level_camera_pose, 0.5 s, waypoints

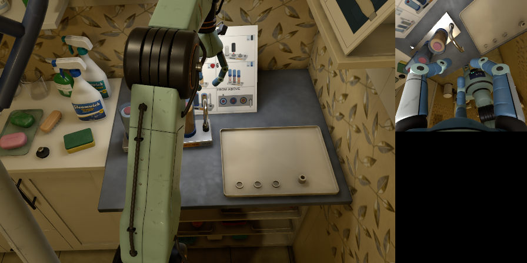R -9 627 703, -2 98 -18, 44 -15 -89, 42, tips 0 -29 147, 25 14 147, -25 15 146. Base. Camera 910, -3 77 64, 100 4 0
R498657426498598482544485411042t500500500i500500500m500500500 B500500500

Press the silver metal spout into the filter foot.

done
